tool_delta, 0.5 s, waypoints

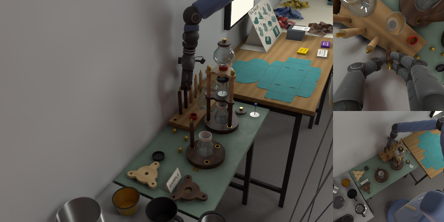R 42 820 1431, -13 99 -4, -1 -4 -100, 8, tips 0 -18 177, 15 14 179, -15 12 179. Base. Camera 946, -4 56 83, 100 7 0

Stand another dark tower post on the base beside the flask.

R490503429500500500492t500509496i500495497m500496498 B500500500
